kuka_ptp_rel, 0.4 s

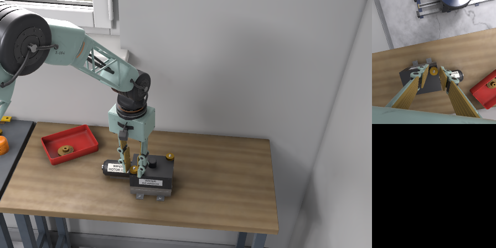R joints 29 46 91 0 43 170, 774 -421 120, 0 0 -100, 33 94 0, 39. Torso joints 143. Camera -290 -601 1237, 76 1 -65, 6 -100 5

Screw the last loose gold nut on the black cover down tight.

PTP_REL {A1 0.00, A2 -0.65, A3 -0.10, A4 0.00, A5 0.70, A6 0.00}
GRIP(44.3)
